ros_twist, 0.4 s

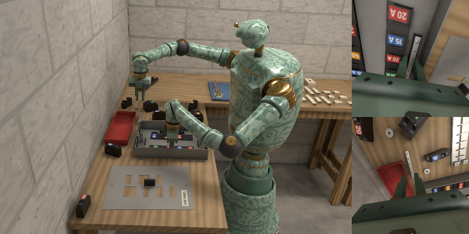R 610 -222 992, 0 0 -100, -96 27 0, 21. L 508 140 890, 2 0 -100, 21 98 0, 17. Base. Camera 759 1235 1661, -21 -86 -47, -98 21 4

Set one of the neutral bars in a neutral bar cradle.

right_twist: {linear: {x: 0.001, y: -0.002, z: -0.076}, angular: {x: 0.00, y: 0.00, z: 0.00}}
right_gripper: {position: 0.021}
left_twist: {linear: {x: -0.001, y: 0.001, z: 0.069}, angular: {x: 0.00, y: 0.00, z: 0.00}}
left_gripper: {position: 0.015}
cmd_vel: {linear: {x: 0.000, y: 0.000}, angular: {z: 0.000}}
